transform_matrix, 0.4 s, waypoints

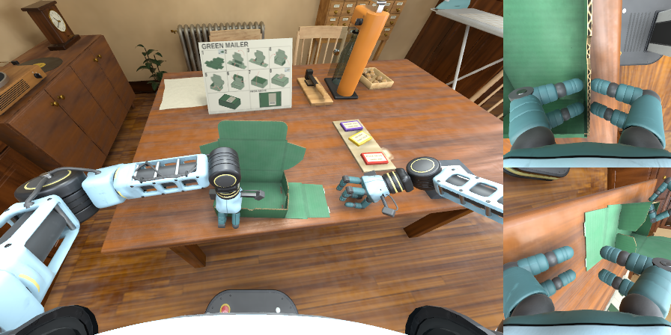R 419 -280 31, 3 77 -64, 3 64 77, 30, tips 19 -23 109, 19 23 109, -19 23 109, -19 -24 109. L 367 59 32, -1 1 -100, -100 4 1, 7, tips 19 11 109, 19 -12 109, -19 -12 109, -19 11 109. Base. Head 0 52. Camera 128 -2 558, 62 0 -79, 0 -100 0
right matrix: -0.999 0.027 0.035 0.419 0.044 0.642 0.765 -0.280 -0.002 0.766 -0.643 0.031; gripper: 0.030; thumb: 0.019 -0.023 0.109; index: 0.019 0.023 0.109; middle: -0.019 0.023 0.109; ring: -0.019 -0.024 0.109
left matrix: -0.042 -0.999 -0.005 0.367 -0.999 0.042 0.010 0.059 -0.010 0.006 -1.000 0.032; gripper: 0.007; thumb: 0.019 0.011 0.109; index: 0.019 -0.012 0.109; middle: -0.019 -0.012 0.109; ring: -0.019 0.011 0.109
base: 0.000 0.000 0.000
head: 0.001 0.902

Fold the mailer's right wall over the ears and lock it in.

right matrix: -0.999 0.027 0.035 0.419 0.044 0.642 0.765 -0.279 -0.002 0.766 -0.643 0.031; thumb: 0.019 -0.023 0.110
left matrix: -0.043 -0.999 -0.005 0.366 -0.999 0.043 -0.007 0.059 0.007 0.004 -1.000 0.027; gripper: 0.000; thumb: 0.019 0.008 0.108; index: 0.019 -0.007 0.109; middle: -0.019 -0.008 0.109; ring: -0.019 0.008 0.109
